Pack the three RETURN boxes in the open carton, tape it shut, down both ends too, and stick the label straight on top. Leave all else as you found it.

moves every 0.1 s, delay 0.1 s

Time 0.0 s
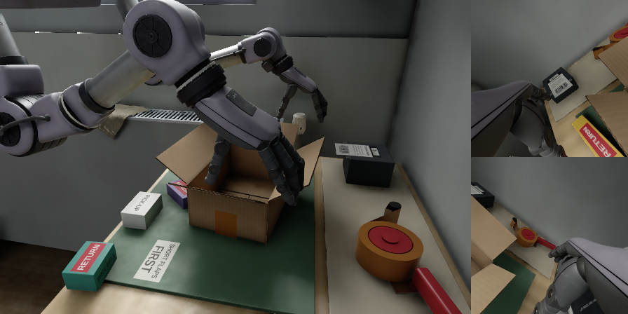C525 R504556350500600500598500479096t515488623i526605624m505606625r484606622l460602603e413545378 L545573472500600500402500521096t515512623i526395624m505394625r484394622l460398603e443541483

hold
R500498500 L500498500
R500493500e500493500 L500493500e500493500
R500489500e500488500 L500489500e500488500
R500491500e499489500 L500491500e500489500
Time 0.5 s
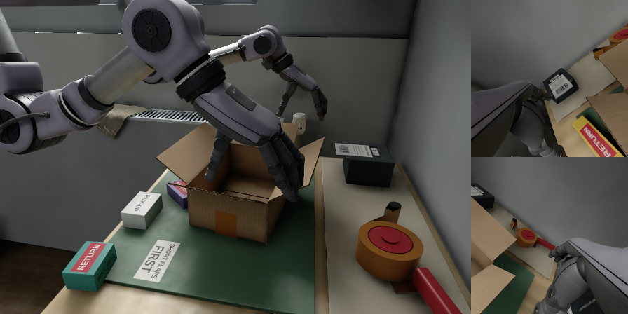C525 R504554350500600500598500479096t515488623i526605624m505606625r484606622l460602603e413544378 L545571472500600500402500521096t515512623i526395624m505394625r484394622l460398603e443540483

R500497500
hold
L500500500
hold
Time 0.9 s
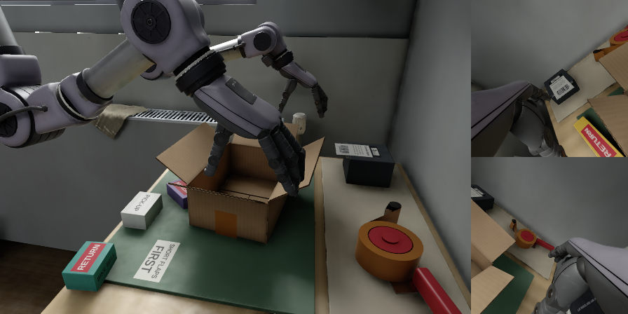C525 R504553350500600500598500479096t515488623i526605624m505606625r484606622l460602603e413541378 L545569472500600500402500521096t515512623i526395624m505394625r484394622l460398603e443538483

hold
B497500502
B487502511
B472504523
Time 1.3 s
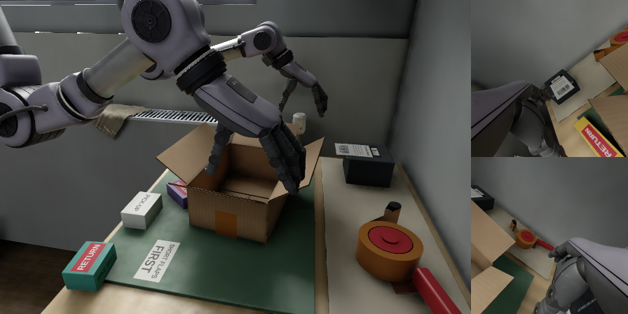C525 R504552350500600500598500480096t515488623i526605624m505606625r484606622l460602603e413541378 L544569472500600500402500520096t515512623i526395624m505394625r484394622l460398603e443538484

B457506534
B449506541
B450506541
B457506535
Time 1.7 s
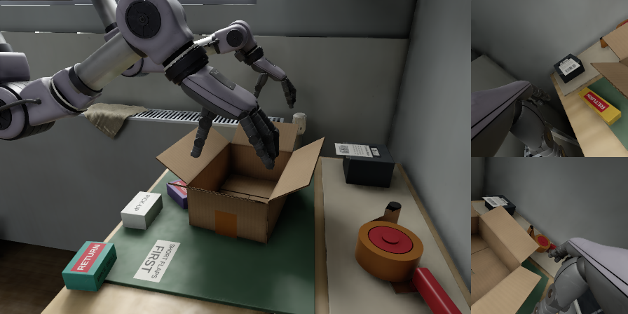C525 R496553369499600500600501490096t515488623i526605624m505606625r484606622l460602603e404541386 L523570495500600500400500510096t515512623i526395624m505394625r484394622l460398603e424538494

B468504525
B484502513
hold
hold
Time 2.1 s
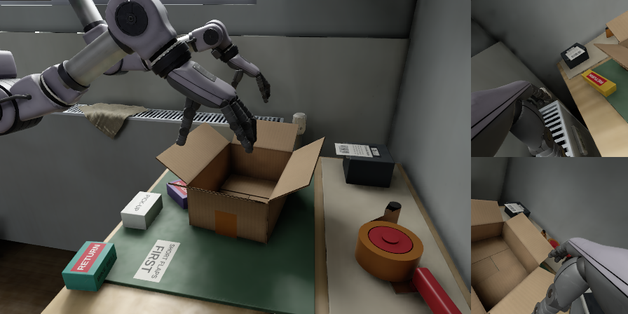C525 R490553380500600500600500496096t515488623i526605624m505606625r484606622l460602603e396541392 L508570507500600500400500504096t515512623i526395624m505394625r484394622l460398603e407538501

hold
hold
hold
hold
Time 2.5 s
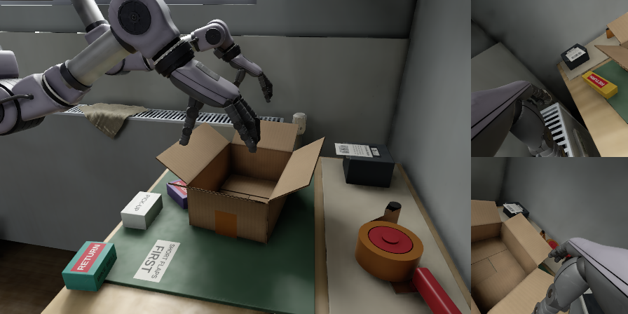C525 R491553380500600500600500496096t515488623i526605624m505606625r484606622l460602603e397541392 L510569507500600500400500504096t515512623i526395624m505394625r484394622l460398603e408538501

R481507490500502500500t500501500i500499500m500499500r500499500l500499500
R460515480500504500500t500504501i500496501m500495500r500496500l501497502
R450520477499504500500t500504501i499495501r500495500
R452520479499503500500t500506501i499493501m500495500r500495500
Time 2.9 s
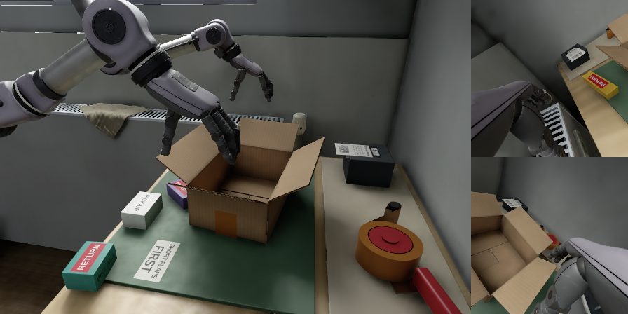C525 R480557374500600499600500492096t515490624i526603625m505603625r484603622l461600604e387543386 L510569507500600500400500504096t515512623i526395624m505394625r484394622l460398603e408538501

R454521483500502500500t500506501m500495500r500495500
R453523486501502500500t500502501i500501500m500499500r500496500l501497501
R453525488501502500500t500506501i500499500m500499500r500497500l501496502
R454527490t500500499i500500499m500499500r500499500l500501499
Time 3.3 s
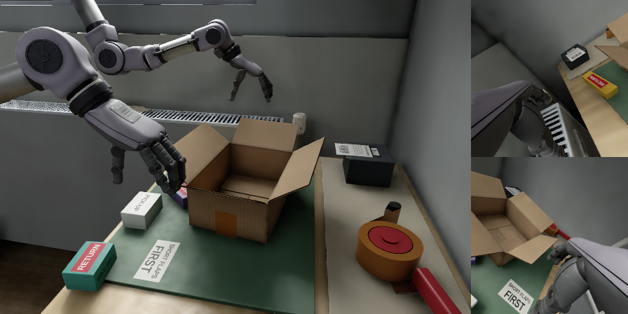C525 R459566367500600499599500489089t515495625i525599626m505599625r485598622l461597606e359537369 L510569507500600500400500504096t515512623i526395624m505394625r484394622l460398603e408538501

R456531490500501500500t500499500i501500500m500499500r500499500l500501500
R458535490500502500500t500503500i500498500m500497500l500498501
R465541491501502500500t500499500i500499500m500499500
R473542492t500505500i500496500m500499500
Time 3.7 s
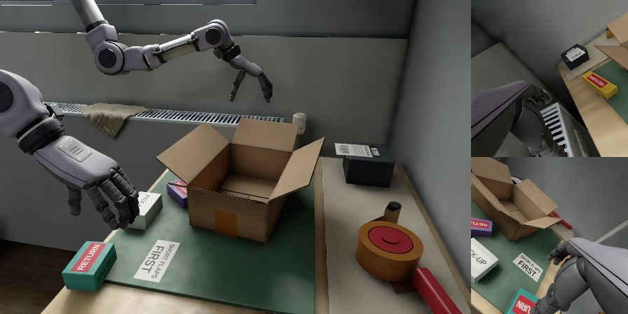C525 R441580363500600499599500487084t515498625i525597626m505597625r485597622l462596606e337526360 L510569507500600500400500504096t515512623i526395624m505394625r484394622l460398603e408538501

R485527496t500507500i500496500m500499500
R495510498t500511501i500494501m500498500
R500501499t500496499i500502500m500499500
hold
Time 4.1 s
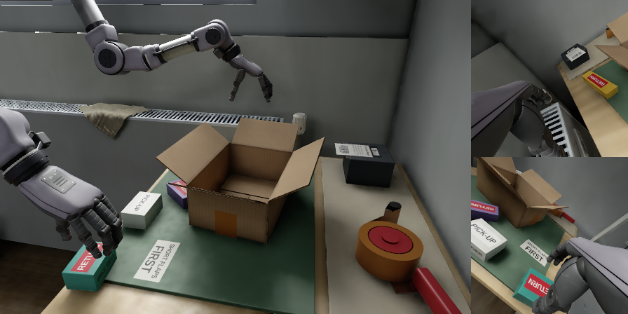C525 R435590361501600500599500486072t515506626i525591626m505596625r485597622l462595607e331525363 L510569507500600500400500504096t515512623i526395624m505394625r484394622l460398603e408538501

R500502500t500495499i500501499m500498500r500498500l500499501
R499514500500498500500t500502499i500497499m500495500r500495500l501496502
R498527499500496500500t500504500i500496500m500495500l501497501
R498529499500497500500t500504500i499494500m500495500r500495500
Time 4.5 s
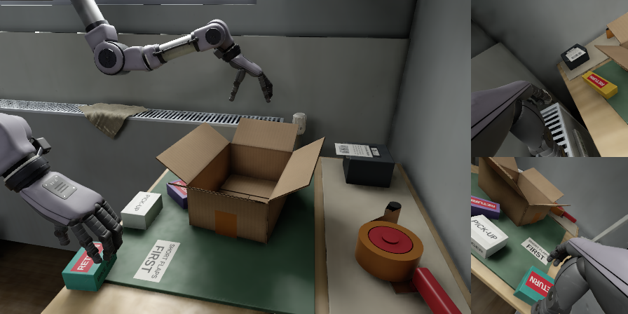C525 R435594361500600500599500488076t515501624i525592625m505592625r485593622l462593608e331526364 L510569506500600500400500504096t515512623i526395624m505394625r484394622l460398603e408538501

R499524499t500505500i499494500m500495500r500495500l501497501
R501512499500499500500m500495500r500495500l501496500
R500504500t500504500i499495500m500495500r500495500l501496500
Rt500505500i499494500m500495500r500495500l500498499
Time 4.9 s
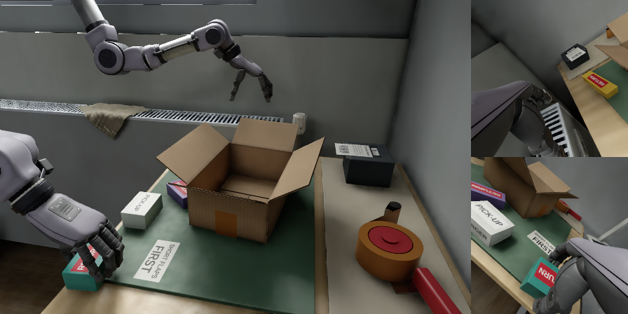C525 R435602361500600500600500491065t515506624i524586625m505586625r486587622l464584610e333530369 L510569507500600500400500504096t515512623i526395624m505394625r484394622l460398603e408538501

Rm500495500r500495500
Rt500504500i500495500m500495500r500495500
Rt500504500i500495500m500495500r500495500l500498499
Rt499500500i500499500m500495500r500495500l501495500
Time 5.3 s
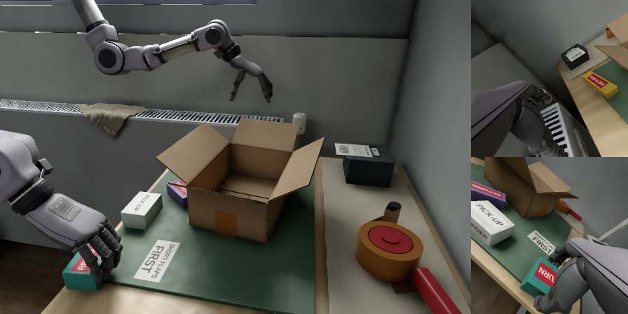C525 R434602361500600500600500491055t515510624i523580625m505581625r486581622l464584609e333530369 L510569507500600500400500504096t515512623i526395624m505394625r484394622l460398603e408538501

Rt500502500m500500499r501494500l501493500
Rt500507500i500498500l501494500
Rt500513499i500495499m500499499r500499500
Rt500513499i500494500m500497500r500498500
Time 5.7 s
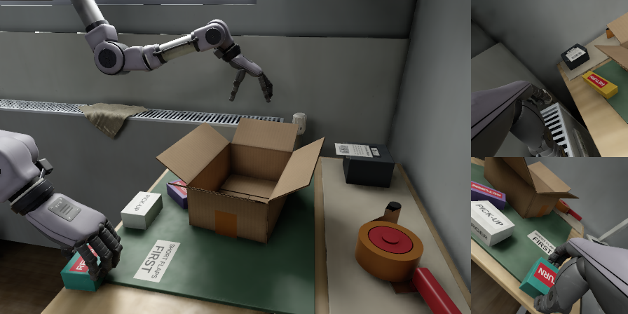C525 R434602361500600500600500491055t515510624i523579625m505580625r486578622l466577609e333530369 L510569507500600500400500504096t515512623i526395624m505394625r484394622l460398603e408538501

Rl500498500
R501498500t500512499i500493500m500497500
R507486503500497500500r500497499
R512475505500494500500
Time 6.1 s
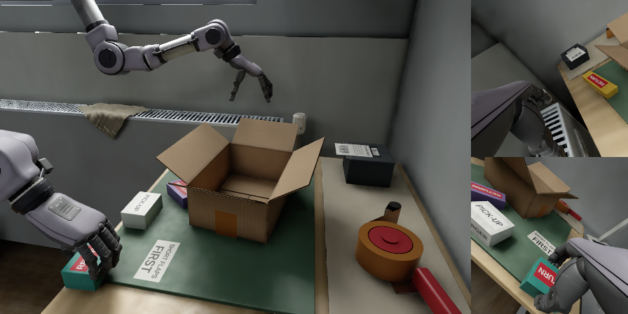C525 R435602361500600500600500491052t516511624i523579626m505579625r486578622l466576609e333530369 L510569507500600500400500504096t515512623i526395624m505394625r484394622l460398603e408538501

R510480504500495500500
R504493501
R500499501
hold
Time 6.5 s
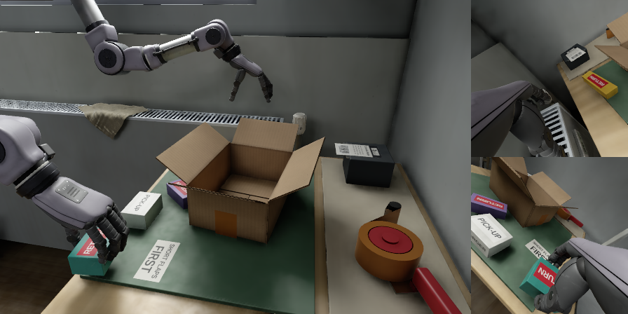C525 R438595362500600500600500497052t516511624i523578626m505579625r486577621l466576609e334528365 L510569507500600500400500504096t515512623i526395624m505394625r484394622l460398603e408538501

hold
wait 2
R501500499
hold
hold
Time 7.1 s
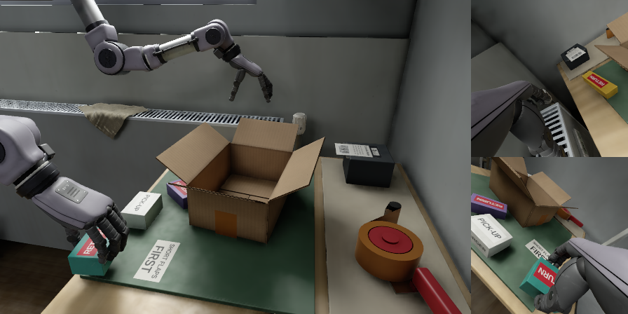C525 R438595362500600500600500497052t516511624i523578626m505579625r486577621l466576609e335528365 L510569507500600500400500504096t515512623i526395624m505394625r484394622l460398603e408538501

hold
R509479504499494500500
R518458508499488500500
R523450509499486500500
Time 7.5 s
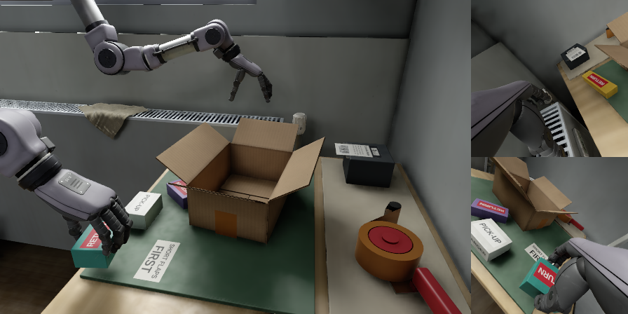C525 R439592363500600500600500500052t516511624i523578626m505578625r486577621l466576609e336527363 L510569507500600500400500504096t515512623i526395624m505394625r484394622l460398603e408538501

R523451510500485500500
R525453512500484501500
R527455513499483501500
R532460516499483500500
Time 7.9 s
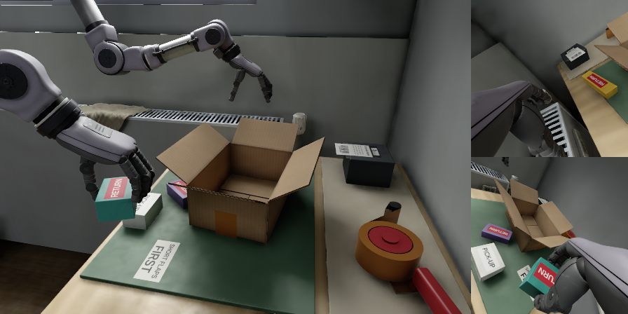C525 R451568368500600498597501526052t516511625i523578626m505578625r486577621l466576609e346520348 L510569507500600500400500504096t515512623i526395624m505394625r484394622l460398603e408538501

R535466519499483500500
R540474523500483500500
R542482526500483500500
R544492531500483500500
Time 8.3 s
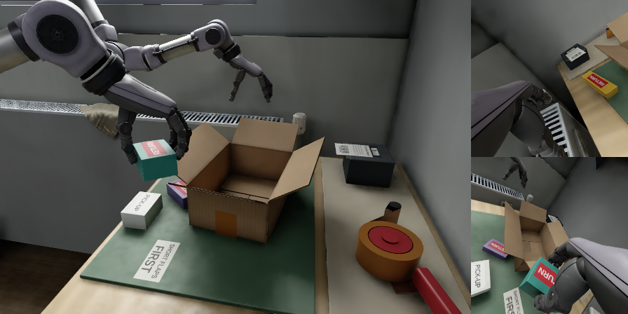C525 R467555376500600497587501550052t516511625i523578626m505578625r486577621l466576609e366529354 L510569507500600500400500504096t515512623i526395624m505394625r484394622l460398603e408538501

R543502532500484501500
R539512533500485501500
R536520532500486500500
R532528531501486500500
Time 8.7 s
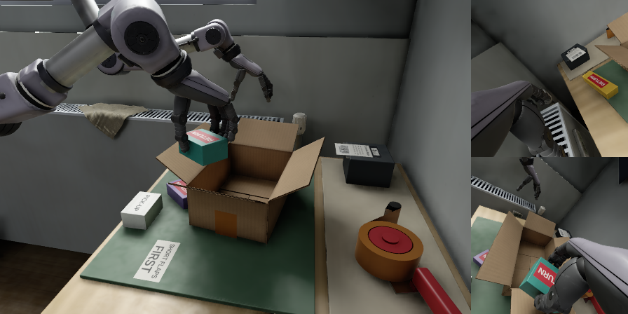C525 R485558390500600498572502569052t516511625i523578626m505578625r486577621l466576609e393539380 L510569507500600500400500504096t515512623i526395624m505394625r484394622l460398603e408538501

R528534527501487500500
R523540522500487499500
R517541518500488499500
R509527510500492499500t499512499i500494499r500498500l499498500
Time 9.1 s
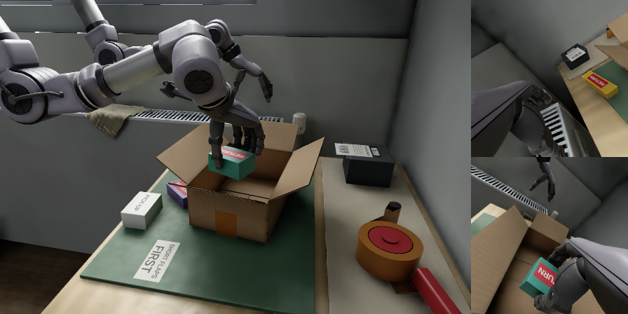C525 R497573402500600499556501583052t516511625i523578626m505578625r486577621l466576609e407537395 L510569507500600500400500504096t515512623i526395624m505394625r484394622l460398603e408538501

R503510502
hold
hold
R502519500500496500500
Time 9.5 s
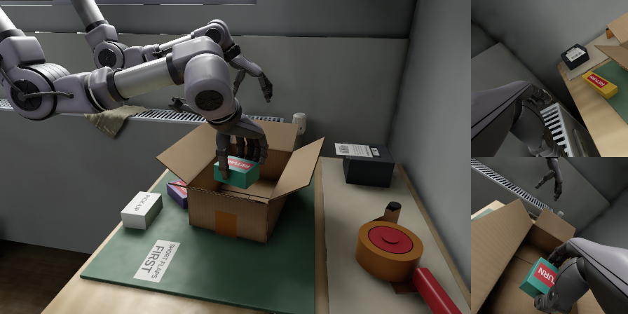C525 R498578404500600499552500585052t515511625i523578625m505578625r486578622l466576609e410536398 L510569507500600500400500504096t515512623i526395624m505394625r484394622l460398603e408538501

R503539501500491500500
R503542501500490500500
R503537501500490500500
R503528500500492500500
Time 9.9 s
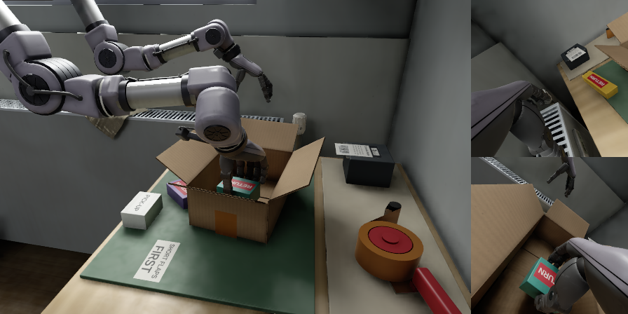C525 R499593404500600500542501591052t515511625i523578625m505578625r486578622l466576609e414533398 L510569507500600500400500504096t515512623i526395624m505394625r484394622l460398603e408538501

R502520500500495499500
R500510500500498499500l499498500
R499503500500499500500l499498500
Rl499498500
